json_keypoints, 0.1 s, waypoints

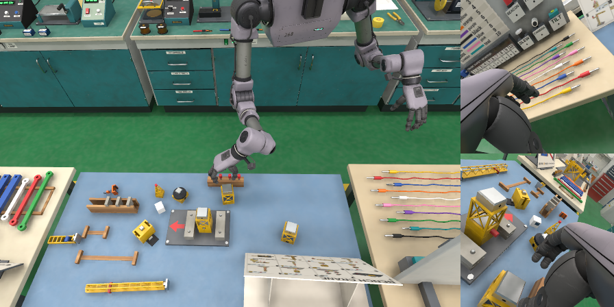R 421 -417 862, 3 -1 -100, -14 -99 1, 53, tips 15 13 125, 24 81 125, 5 81 125, -11 40 66, -27 37 60. L 396 329 968, 0 0 -100, -100 0 0, 96, tips 15 12 123, 26 -105 124, 5 -106 125, -16 -106 122, -40 -102 103. Base. Camera 1028 -508 1802, -61 12 -79, 24 97 -4
{"right": {"points": [417.4, -415.8, 982.3, 426.3, -381.0, 862.1, 416.3, -453.2, 862.6], "thumb": [15.0, 13.1, 124.7], "index": [23.6, 80.9, 125.0], "middle": [5.0, 81.0, 125.4], "ring": [-11.3, 40.3, 66.0], "little": [-27.0, 37.5, 59.5]}, "left": {"points": [395.6, 329.7, 1088.5, 337.8, 329.6, 968.4, 453.8, 329.1, 968.6], "thumb": [15.1, 12.0, 123.1], "index": [25.9, -105.5, 124.4], "middle": [5.0, -106.2, 125.3], "ring": [-16.1, -106.3, 121.7], "little": [-39.7, -102.1, 103.2]}, "base": [0.0, 0.0, 0.000]}

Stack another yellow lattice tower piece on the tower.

{"right": {"points": [418.6, -412.2, 980.6, 423.5, -376.5, 860.5, 414.3, -449.1, 860.8], "thumb": [15.0, 13.4, 124.6], "index": [23.7, 80.5, 125.4], "middle": [5.0, 80.4, 125.3], "ring": [-11.6, 39.8, 65.5], "little": [-27.3, 37.4, 58.8]}, "left": {"points": [395.7, 329.9, 1088.7, 337.8, 329.8, 968.7, 453.8, 329.3, 968.8], "thumb": [15.0, 12.0, 123.1]}, "base": [0.0, -0.1, 0.000]}
